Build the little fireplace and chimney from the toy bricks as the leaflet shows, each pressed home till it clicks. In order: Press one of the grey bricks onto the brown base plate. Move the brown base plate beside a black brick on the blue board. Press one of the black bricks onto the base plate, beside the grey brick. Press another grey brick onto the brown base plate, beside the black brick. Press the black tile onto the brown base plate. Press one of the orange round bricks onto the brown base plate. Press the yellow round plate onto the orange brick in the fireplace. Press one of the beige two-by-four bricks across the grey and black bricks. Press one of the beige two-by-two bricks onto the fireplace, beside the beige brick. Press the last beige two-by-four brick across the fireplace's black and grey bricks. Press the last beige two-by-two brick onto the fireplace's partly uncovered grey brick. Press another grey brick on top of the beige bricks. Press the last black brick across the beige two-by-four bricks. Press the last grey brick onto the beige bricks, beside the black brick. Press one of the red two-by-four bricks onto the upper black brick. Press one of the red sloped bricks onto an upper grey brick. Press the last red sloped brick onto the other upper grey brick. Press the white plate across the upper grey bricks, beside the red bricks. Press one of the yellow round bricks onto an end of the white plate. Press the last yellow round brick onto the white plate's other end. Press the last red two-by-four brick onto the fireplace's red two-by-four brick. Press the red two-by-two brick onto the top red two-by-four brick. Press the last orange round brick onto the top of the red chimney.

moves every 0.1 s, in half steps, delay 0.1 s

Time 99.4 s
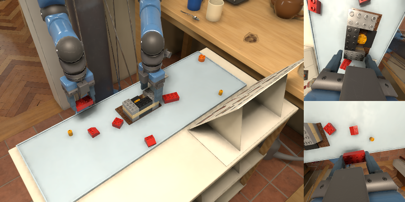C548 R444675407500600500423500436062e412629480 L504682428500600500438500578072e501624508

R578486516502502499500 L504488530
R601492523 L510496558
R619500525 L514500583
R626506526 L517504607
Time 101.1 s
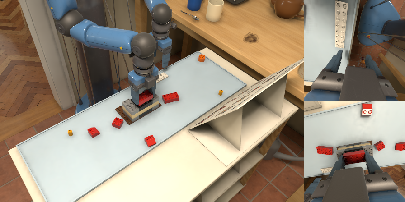C548 R497677417500600500422500437062e431628461 L513688484500600500438500578072e495626562

R500512500
R500510500
R500506500
R500506500
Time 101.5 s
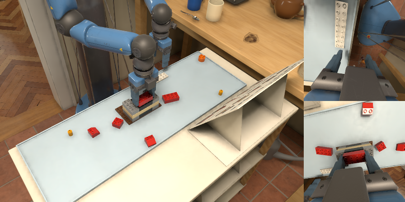C548 R497679417500600500422500437062e431628461 L513688484500600500438500578072e495626562

R500506500
R500508500
R498514501
R498522501 L500500500
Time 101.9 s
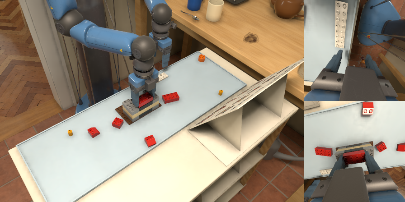C548 R497680417500600500422500438062e431628461 L513688484500600500438500578072e495626562

R498530501
R498528501
hold
hold
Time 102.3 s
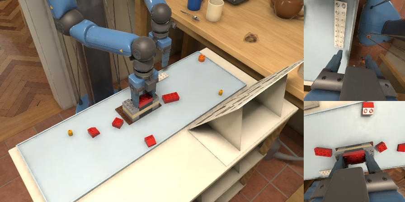C548 R497681417500600500422500438062e431628461 L512688484500600500438500578072e495626562

R498514501
R499502503500500500510
R499500503
hold
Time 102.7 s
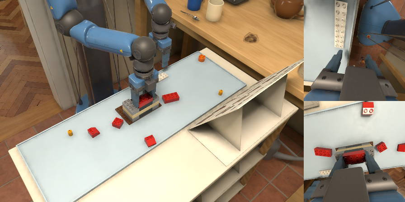C548 R497681417500600500422500438062e431628461 L513689484500600500438500578072e495626562

hold
hold
hold
R500498500 L499500498
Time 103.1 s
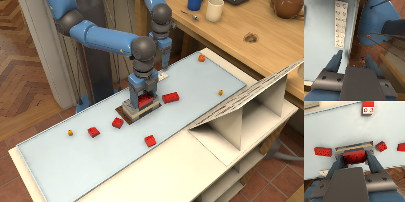C548 R497681417500600500422500438072e430628462 L513688484500600500438500578072e495626562

R500488500 L497496488
R500476500 L494494471500498500463
R501472497 L491496447
R501474494 L487502426
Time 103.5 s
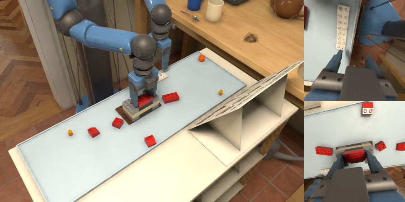C548 R497678417500600500422500438072e430628462 L512688481500600500437500578072e496627559

R505484481501502502500 L486508424
R507496463500506500469 L488512435
R511506442500510500500 L493510458
R515514425500512500500 L497506480
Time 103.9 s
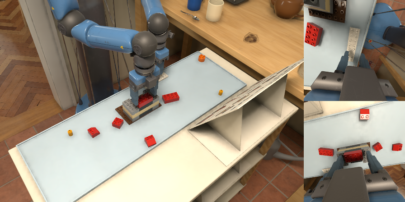C548 R498674413500600500421500439072e433627459 L509689465500600500437500578035e499629545

R518526414500512500500 L500504496
R518542411500514500500
R518554419497512499500
R515556432497510499500
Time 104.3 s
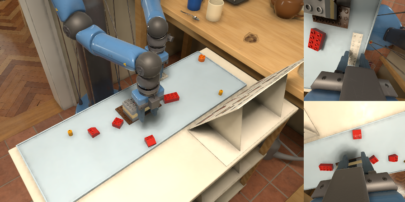C548 R501679397500600501416500446041e442623448 L508690463500600500437500578035e500630542

R508542453499508498500
R506524471
R503510489
hold
